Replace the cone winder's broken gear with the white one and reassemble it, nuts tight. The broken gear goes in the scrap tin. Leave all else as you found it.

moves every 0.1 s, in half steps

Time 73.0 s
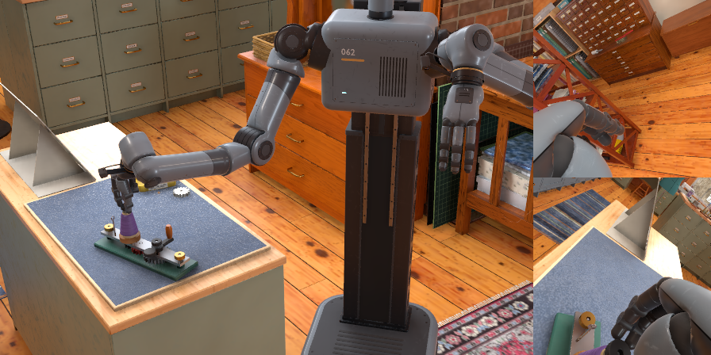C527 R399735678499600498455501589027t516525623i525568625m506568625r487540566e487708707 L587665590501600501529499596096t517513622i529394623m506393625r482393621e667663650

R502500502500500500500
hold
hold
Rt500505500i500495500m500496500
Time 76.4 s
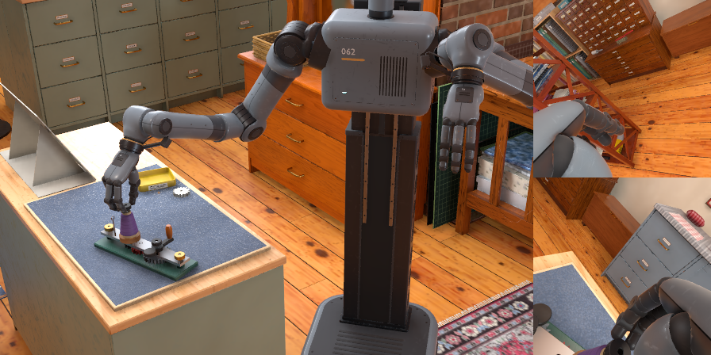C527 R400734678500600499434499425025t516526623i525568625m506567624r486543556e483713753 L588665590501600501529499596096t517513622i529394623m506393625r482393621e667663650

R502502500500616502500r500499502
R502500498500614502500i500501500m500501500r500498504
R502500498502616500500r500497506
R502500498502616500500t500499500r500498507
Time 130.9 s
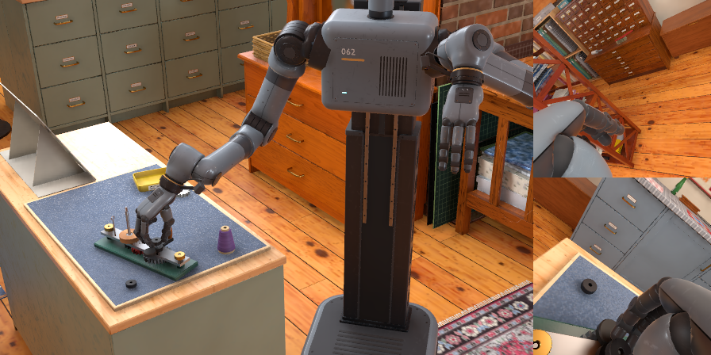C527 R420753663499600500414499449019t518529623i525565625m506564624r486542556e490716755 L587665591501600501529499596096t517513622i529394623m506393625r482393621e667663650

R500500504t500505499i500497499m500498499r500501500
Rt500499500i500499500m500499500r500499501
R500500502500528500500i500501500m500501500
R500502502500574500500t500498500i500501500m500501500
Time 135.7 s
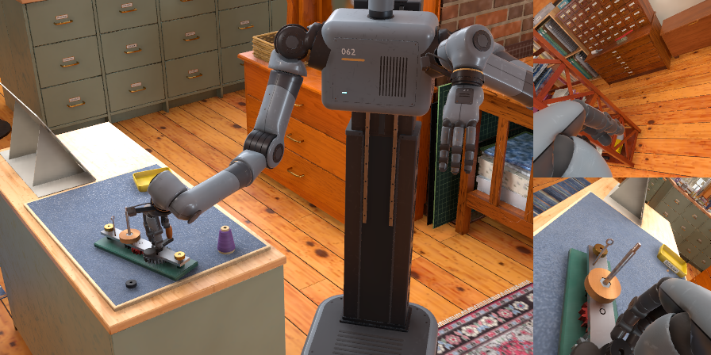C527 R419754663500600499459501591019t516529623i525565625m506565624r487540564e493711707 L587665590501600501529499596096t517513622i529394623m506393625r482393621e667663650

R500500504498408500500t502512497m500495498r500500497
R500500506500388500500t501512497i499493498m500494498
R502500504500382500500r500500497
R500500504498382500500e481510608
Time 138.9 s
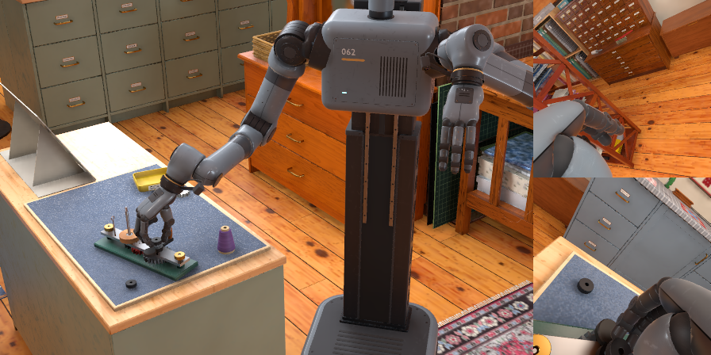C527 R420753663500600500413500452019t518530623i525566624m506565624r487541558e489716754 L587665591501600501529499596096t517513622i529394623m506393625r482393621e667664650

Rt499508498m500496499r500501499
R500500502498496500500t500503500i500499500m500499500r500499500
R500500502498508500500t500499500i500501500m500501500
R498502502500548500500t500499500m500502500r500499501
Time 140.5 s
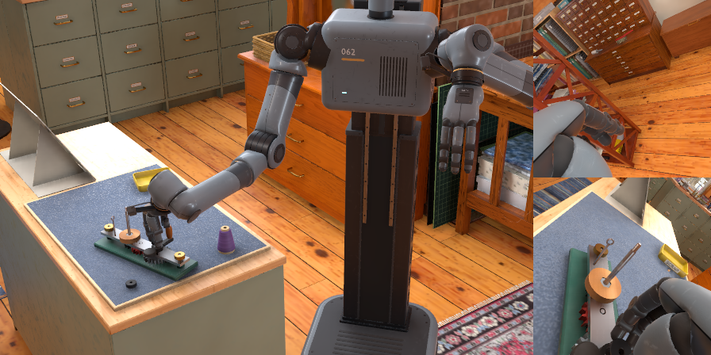C527 R419754663500600498459502591020t517529623i525566624m506565624r487540563e494711707 L587665590501600501529499596096t517513622i529394623m506393625r482393621e667663650

R500500504500408502500
R502500506500386502500r500500497
R502500506500382500500r500500497e494522605
R500500506500382500500
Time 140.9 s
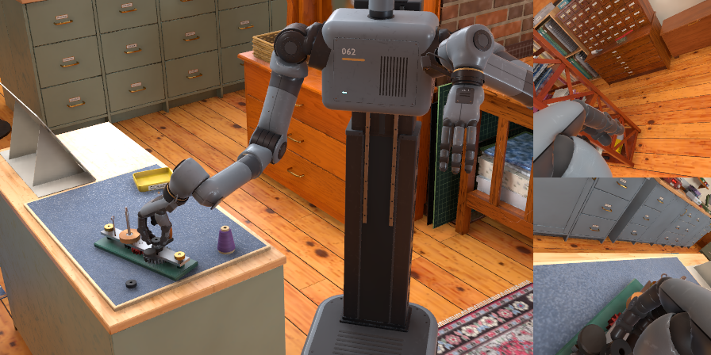C527 R420753663500600499405500530019t518529624i525565624m506565624r487540559e496719730 L588665591501600501529499596096t517513622i529394623m506393625r482393621e667663650

R500502506498384500500r500501497
R500500506498382500500e460484598
R500500506498390500500
R500500506498430500500r500501499
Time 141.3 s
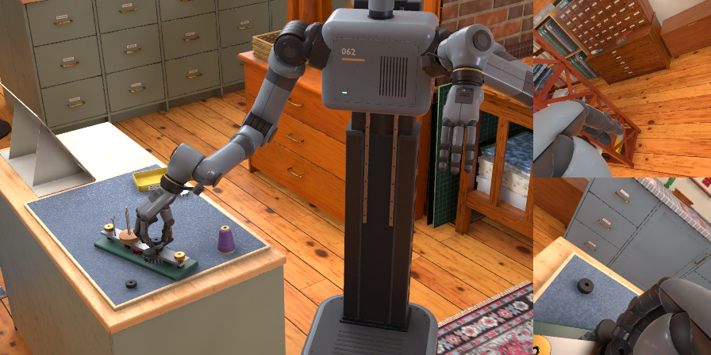C527 R420753663500600499412500452019t518529624i525566624m506565624r487541557e490716754 L587665591501600501529499596096t517513622i529394623m506393625r482393621e667663650

Rt499509497i500496499m500497499
Rt500503500i500498500m500499500
R500500502500508502500t500499500i500501500m500501500r500499501
R498500502500548500500t500498500m500502500
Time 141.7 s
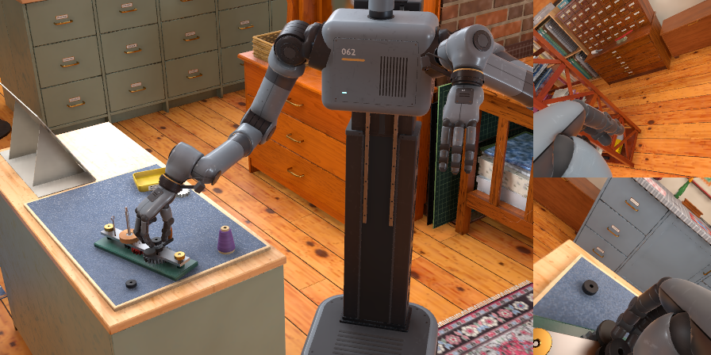C527 R420753663499600499411499454022t518527624i525567625m506565624r487542557e489715756 L587665590501600501529499596096t517513622i529394623m506393625r482393621e667663650

R498502502500592500500t500498500i500502500m500502500
R502502500500612500500i500502500e524518374
R504500498500616500500i500501500
R502500498500616500500
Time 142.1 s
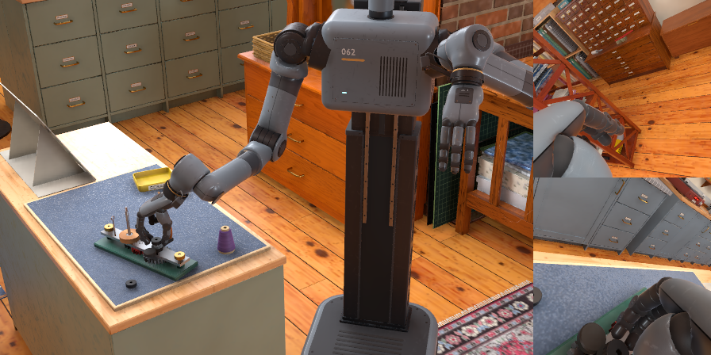C527 R419753664500600498407501536026t518525624i525568625m506567624r487541558e496720735 L587665590501600501529499596096t517513622i529394623m506393625r482393621e667663650

R502500498502616500500
R502500500502616500500t500502499
R502500502502608500500
R504500502502566500500
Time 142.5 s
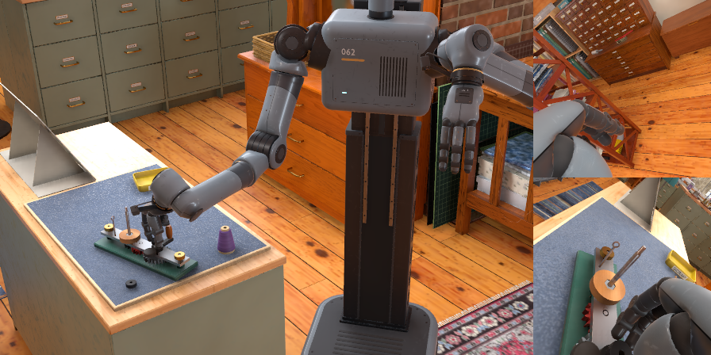C527 R419754663500600498462502592025t517526623i525568625m506567624r487541558e495713709 L587665590501600501529499596096t517513622i529394623m506393625r482393621e667663650

R504498502502522500500
hold
Rt500499500
hold
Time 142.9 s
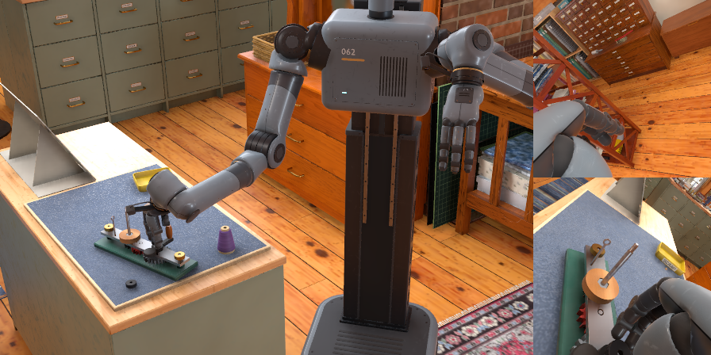C527 R419753663500600499466501594025t518526623i525568625m506567624r487541558e494711706 L587665591501600501529499596096t517513622i529394623m506393625r482393621e667663650

hold
R502502502500500500500t499499500i500498500r500499509
Rt500504500m500499500
R502500504t500508498i500496499m500497499r500500505
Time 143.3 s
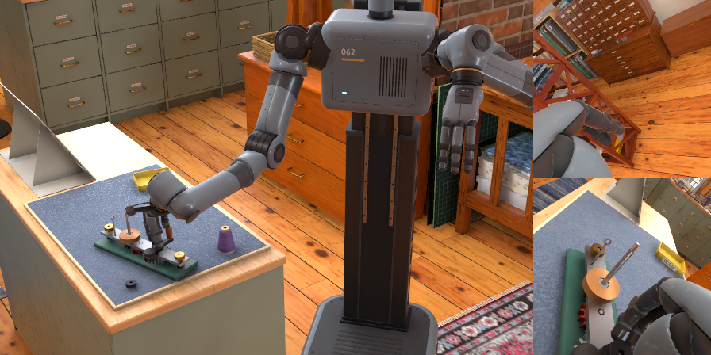C527 R419754663500600499466501594024t517526623i525566625m506567624r487540565e494711706 L587665591501600501529499596096t517513622i529394623m506393625r482393621e667663650

Rt500504500i500497500m500497500r500500503
Rt500502500i500499500m500500501r500500501
Rt500505499i500497500m500499500r500500499
Rt501510498i500496499m500497499r500500497
Rt501511497
R502500504500474500500t501512497i500494498m500495498r500500497e491500509
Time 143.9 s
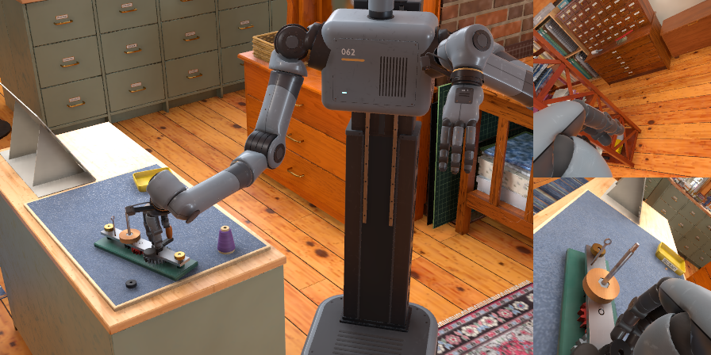C527 R419754663500600499466501594020t517528623i525565624m506565624r487540564e494711706 L587665591501600501529499596096t517513622i529394623m506393625r482393621e667663650

R500500504500428500500t501512497r500500497
R500500504498394500500t500512497i499493498
R502500504498384500500i500494499r500500497
R502500504500382502500e488518605
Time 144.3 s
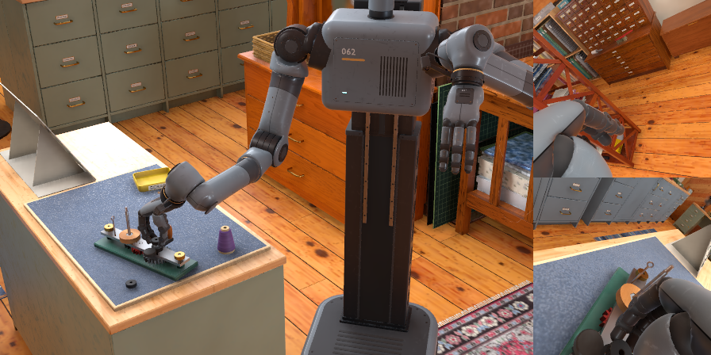C527 R419753663500600499420501560019t518528623i525564624m506565624r487540561e497718725 L588665590501600501529499596096t517513622i529394623m506393625r482393621e667663650

R502502504500382502500
R502502506498382500500m500496499r500501498
R500500506498384498500e453476592
R500500506498410500500
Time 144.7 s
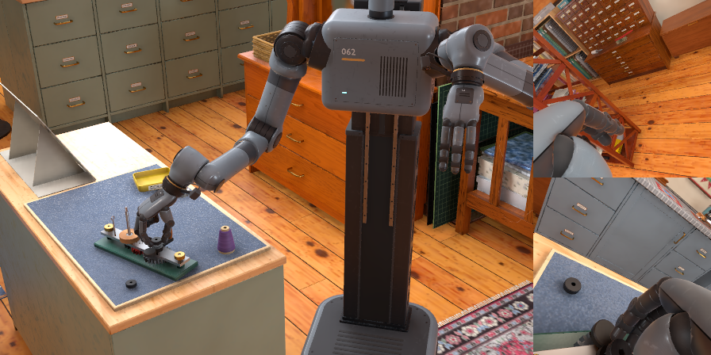C527 R420753663500600500406500465019t517529623i525564625m506565624r487541558e491717751 L588665591501600501529499596096t517513622i529394623m506393625r482393621e667663650

R500500506498456500500r500501499
Rt500506499i500497499m500498499
Rt500499500i500499500m500500499r500500501
R500502504500526500500i500501500m500501500r500499501
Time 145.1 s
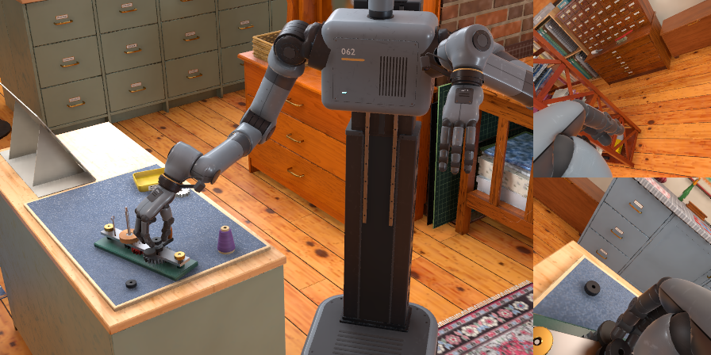C527 R420753663500600499415499448021t518528623i525565625m506565624r487542557e489715756 L587665590501600501529499596096t517513622i529394623m506393625r482393621e667663650

R500502502500574500500t500498500i500501500m500502500
R500502502500606500500t500498500i500502500m500503501
R502500498500614500500t500499500m500502500e517510366
R502500496500616502500
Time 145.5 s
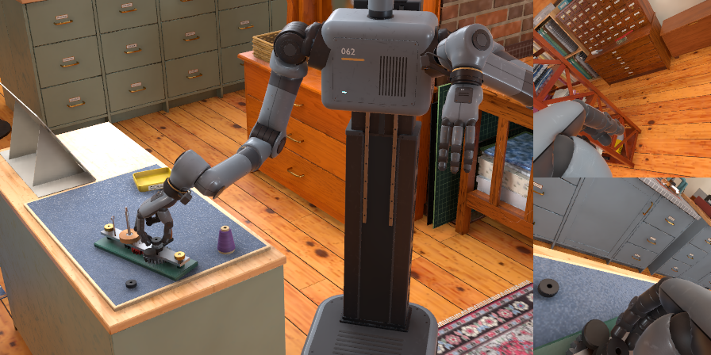C527 R419753664501600499400501503025t518525623i525567625m506567624r487541558e496720738 L587665591501600501529499596096t517513622i529394623m506393625r482393621e667663650

R502498498502616502500
R502498500502616500500t499501500i500498500m500499501r500499508
R500500502502616500500t500505499i500496499m500499500
R502500500502590500500t500510498i500494498m500497499r500500504
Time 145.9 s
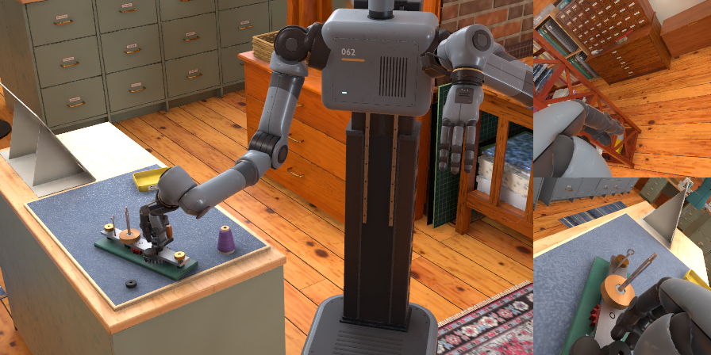C527 R419754664500600498449502586025t516525624i525566625m506567624r487540564e495714711 L587665591501600501529499596096t517513622i529394623m506393625r482393621e667663650

R504498500502542500500t501515497i499493498m500495498r500501498
Rt501512497r500500497
Ri499493499r500500497
R502498506498474500500t502511497m500496499r500500497e491502511
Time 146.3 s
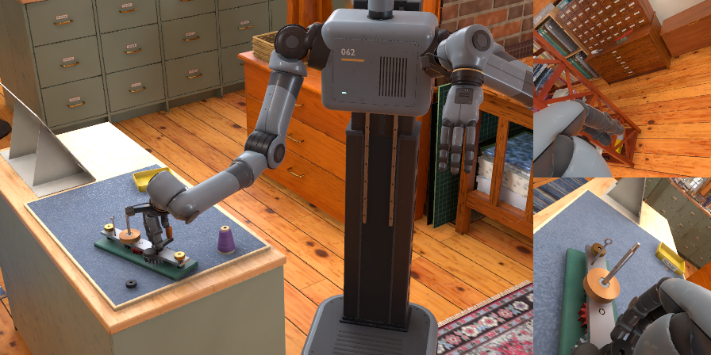C527 R419754663500600499466501594019t516529623i525564624m506565624r487540562e494711705 L587665591501600501529499596096t517513622i529394623m506393625r482393621e667663650

R502500504498428500500
R502500504500394502500r500500497
R502500504500384502500r500501497
R502500504500382500500e490518605
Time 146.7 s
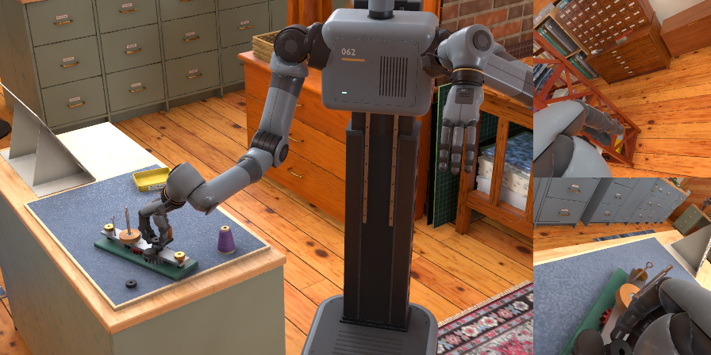C527 R419753663499600499420500560019t517529623i525564625m506565624r487540559e497719725 L588665590501600501529499596096t517513622i529394623m506393625r482393621e667663650

R502500506498382500500
R500500506498382500500t500512497r500501499
R500500506498382500500e453478592
R500500506498408500500
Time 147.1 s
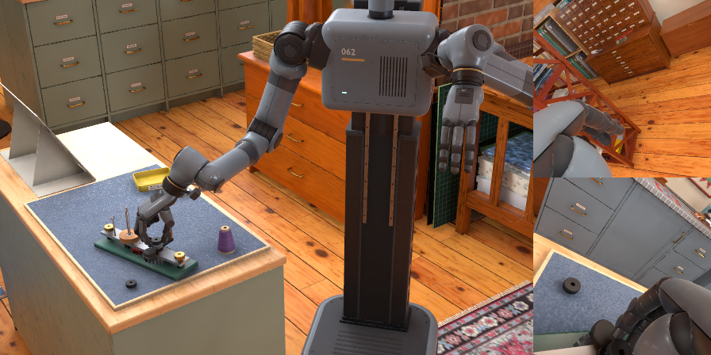C527 R420753663500600500403499476019t517529623i525564625m506565624r487542557e492718751 L587665591501600501529499596096t517513622i529394623m506393625r482393621e667663650

R500500504498454500500
Rt500506499i500496499m500498500
R500500504t500499500i500499500m500499500
R500500504500526500500i500501500m500501500
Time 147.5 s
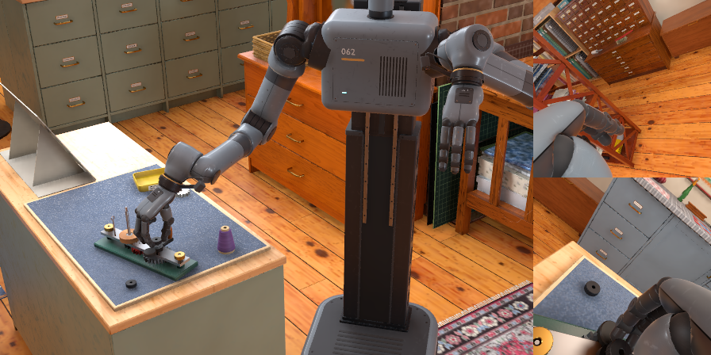C527 R420753663499600499415499448020t517528623i525565625m506565624r487542557e490716756 L587665591501600501529499596096t517513622i529394623m506393625r482393621e667663650

R500502504500574500500t500498500i500502500m500502500
R500502502500606500500t500498500i500502500m500503500
R502500498500614500500m500501500e515508364
R502500496500616500500
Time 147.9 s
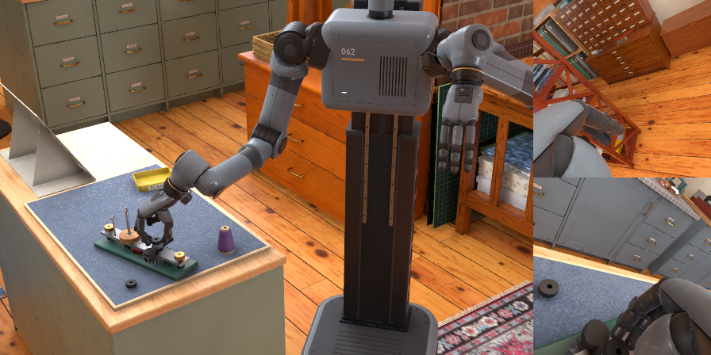C527 R419753664500600498401500514026t517525623i525567625m506567624r487542557e497720738 L587665591501600501529499596096t517513622i529394623m506393625r482393621e667663650

R502500498502616500500
R502500500502616500500
R500498502502616500500
R504498500502590500500i500502500m500501500r500499502
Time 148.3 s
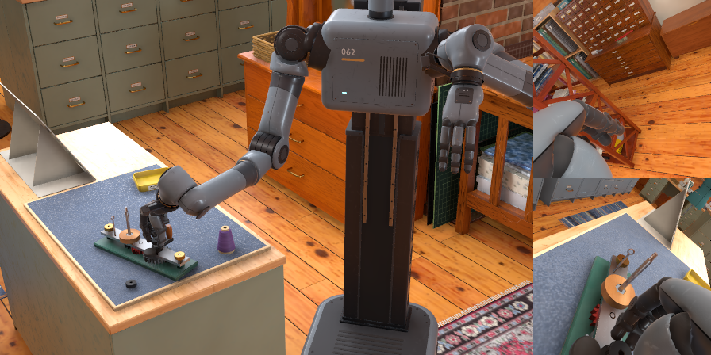C527 R419754664500600498449502586026t517524624i525567625m506567624r487542557e496714711 L587665591501600501529499596096t517513622i529394623m506393625r482393621e667663650

R504498500502544500500t500502500
Rt500501500r500499504
Rm500501500r500499506
Rt500499500
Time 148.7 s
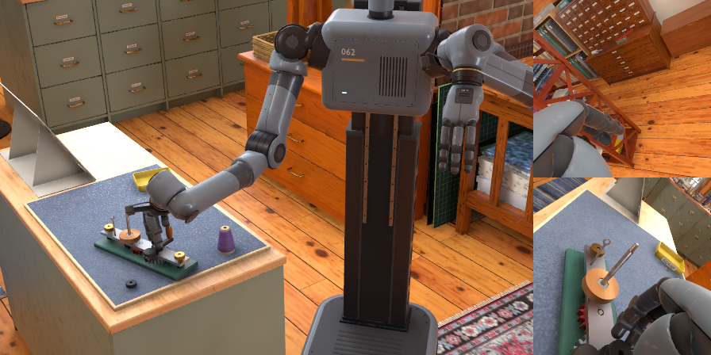C527 R419753663500600499466501594026t517526624i526569625m506568624r487541561e494711705 L587665591501600501529499596096t517513622i529394623m506393625r482393621e667663650

Rr500500504
Rt500503500i500495499m500498500r500500504
Rt500505500i499493499m500496500
hold
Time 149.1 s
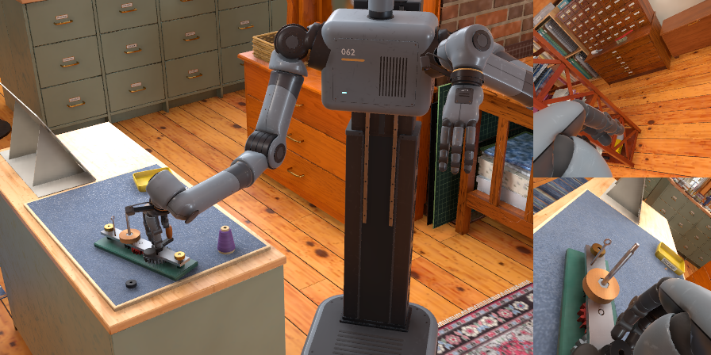C527 R419754663500600499466501594023t517527624i525566625m506566624r487540566e494711705 L587665590501600501529499596096t517513622i529394623m506393625r482393621e667663650

Rt500499500m500496501
Rt500504499i500499500m500499500
Rt501511497i500496499m500497499r500500498
Rt501519495i499493498m500495497r500500497
Rt501514496i500494498m500496498
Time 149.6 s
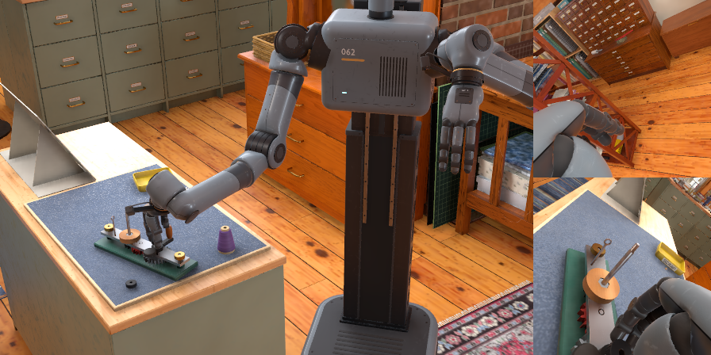C527 R419754663500600499466501594019t517528623i525564625m506564624r487540565e494711705 L587665591501600501529499596096t517513622i529394623m506393625r482393621e667663650

R502500504500492500500t501513497i499493498m500495498r500500497
R502500504500450500500r500500497e499514532
R502500504498408500500
R502498504498388500500t502513496r500500497
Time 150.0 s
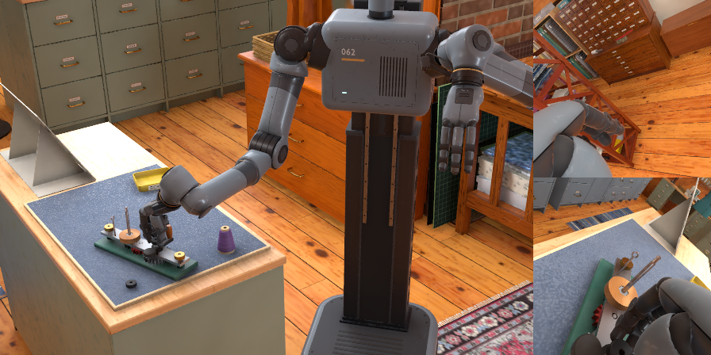C527 R419753663500600499427501568019t517529623i525564625m506564624r487540562e496716715 L587665590501600501529499596096t517513622i529394623m506393625r482393621e667663650

R502500504500382502500t502515496i499492498m500494498e496524603
R502500504500384502500t501517495i499491497m500493497r500500497
R502500504498384500500t501518494r500501497
R502500504498384498500t501518495e461486595
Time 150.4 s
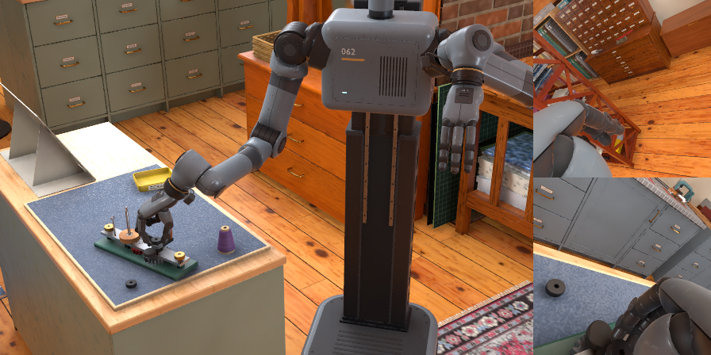C527 R420753663500600500401500486018t517529623i525564624m506564624r487541558e496720741 L587665591501600501529499596096t517513622i529394623m506393625r482393621e667663650

R500498506498392500500
R500498504498432500500t502517495r500501499
R500500504498476500500
hold
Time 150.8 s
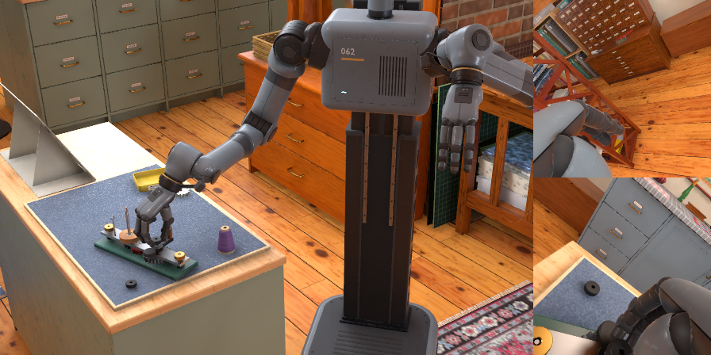C527 R420753663499600499415499447018t517530623i525564624m506564624r487542557e490716755 L587665591501600501529499596096t517513622i529394623m506393625r482393621e667663650

Rt501511497i499493498m500495498r500501499
hold
hold
R500500504
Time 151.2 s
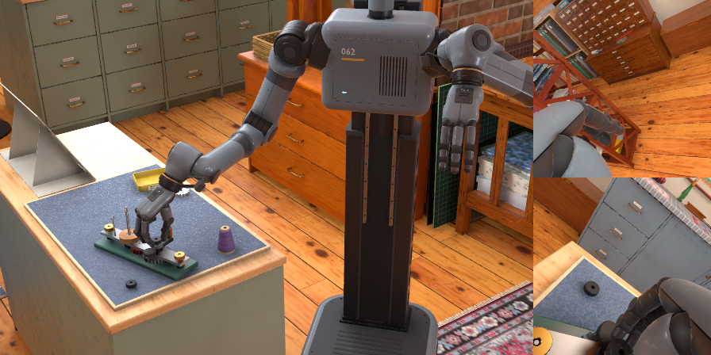C527 R420752663499600499415499448019t517529623i525564624m506564624r486543556e490716755 L587665591501600501529499596096t517513622i529394623m506393625r482393621e667663650

R500500504
hold
Rt501513496
Rt501512497
Rt501513497i499492498
R500500504t501515496i499491498m500493498
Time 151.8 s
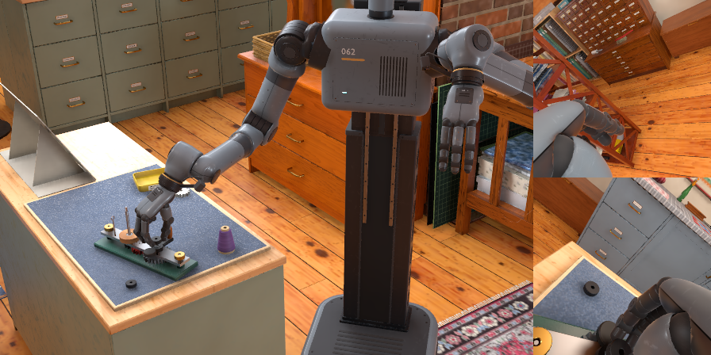C527 R420752663499600499415499448019t517529623i525564625m506564624r486543556e490716755 L587665591501600501529499596096t517513622i529394623m506393625r482393621e667663650

R500498504t501517495i499490497m500493497
R500496504
R500496504
R500494504
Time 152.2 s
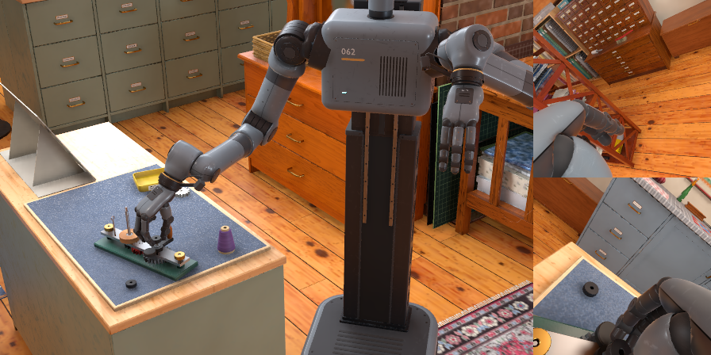C527 R420752663499600499415499448018t517529623i525564625m506564624r486543556e490716756 L587665590501600501529499596096t517513622i529394623m506393625r482393621e667663650

R500492504
R500492504
R500492504
R502494502t502512497i499493498m500495499
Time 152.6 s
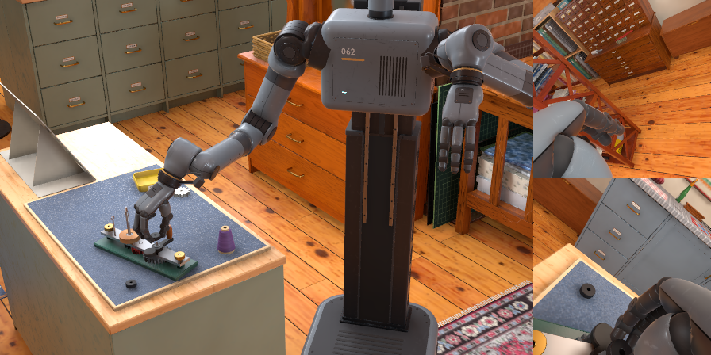C527 R419750663499600499415499448018t516529623i525564624m506564624r486543556e490716756 L587665591501600501529499596096t517513622i529394623m506393625r482393621e667663650

hold
hold
Rm500495498
hold
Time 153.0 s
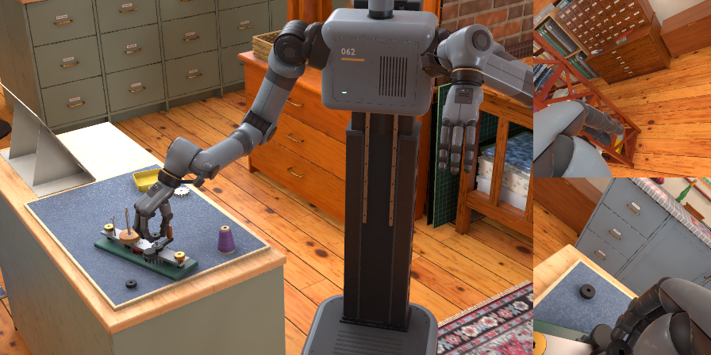C527 R419749663499600499415499448019t517529624i525564625m506564624r486543556e490716756 L587665591501600501529499596096t517513622i529394623m506393625r482393621e667663650

hold
hold
R504500502
hold
hold
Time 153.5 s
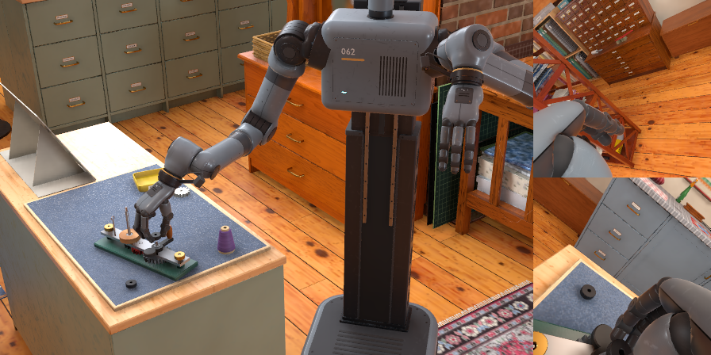C527 R420749663499600499415499448018t517529624i525564625m506564624r486543556e490716755 L587665591501600501529499596096t517513622i529394623m506393625r482393621e667663650

hold
R502486502
R500468502500498500500
R490452497500492500500
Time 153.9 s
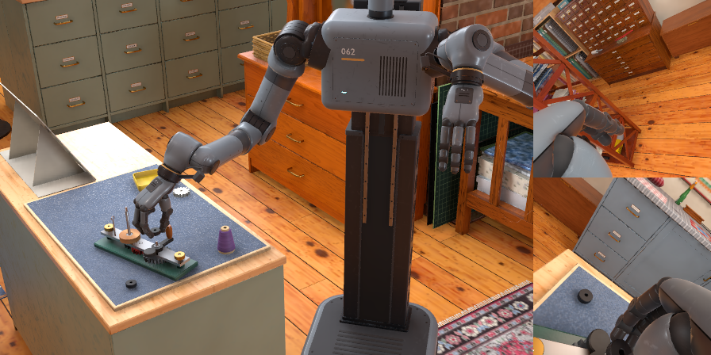C527 R420745663499600499416499447018t517529624i525564625m506564624r486543556e489715755 L587665591501600501529499596096t517513622i529394623m506393625r482393621e667663650

R477452492500482500500
R454476480500464498500
R432508471500448498500
R419522468498442500500t501514496m500494498
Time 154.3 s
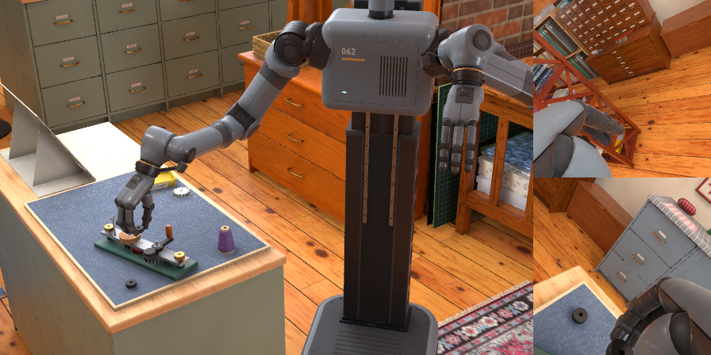C527 R408741657500600500436500423018t517529624i525564625m506564624r486543556e478710753 L588665591501600501529499596096t517513622i529394623m506393625r482393621e667663650

R419528468498442500500t501516495i499491497m500493497
R432532473498450500500t502517495
R446536478498460502500
R469548488498474502500t502517495
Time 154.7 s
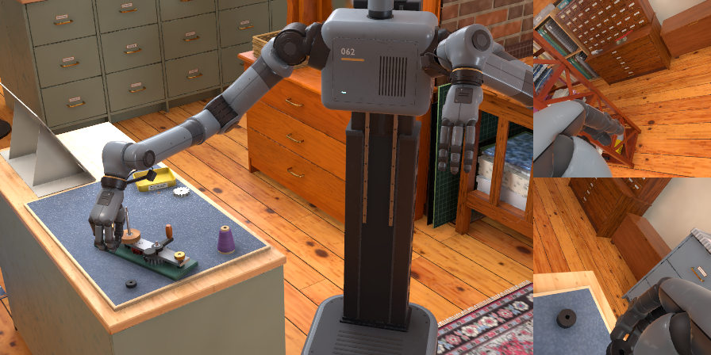C527 R394748651500600499465499406018t517529623i525564624m506564624r486543556e464701743 L587665591501600501529499596096t517513622i529394623m506393625r482393621e667663650

R486558497498488500500
R498562502
R502560504
R504550504
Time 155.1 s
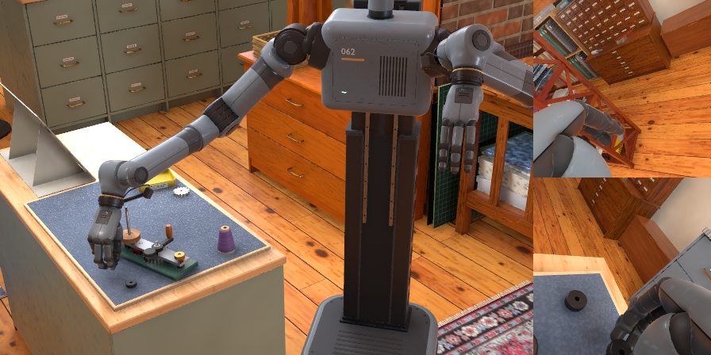C527 R392761651500600499468499405018t517529623i525564624m506564624r486543556e464701738 L587665591501600501529499596096t517513622i529394623m506393625r482393621e667663650

R504536502t502515496
R504518502t501513496i499492498m500494498
Rt501512497i499493498m500495498
hold
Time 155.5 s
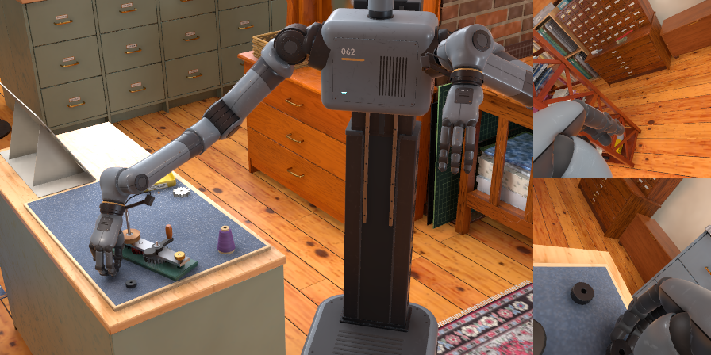C527 R392765651500600499468499405018t517529624i525564624m506564624r486543556e465701736 L587665591501600501529499596096t517513622i529394623m506393625r482393621e667663650

hold
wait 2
R502502504
R502506504
R504506502
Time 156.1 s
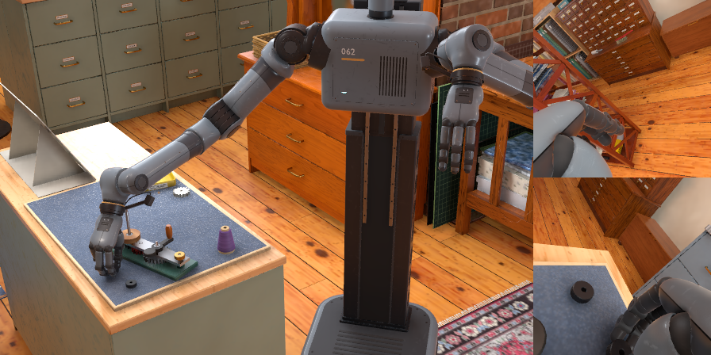C527 R392765651500600499468499405019t517529624i525564624m506564624r486543556e465701736 L587665591501600501529499596096t517513622i529394623m506393625r482393621e667663650

R504504502
R504504504
R504504504
R504504504
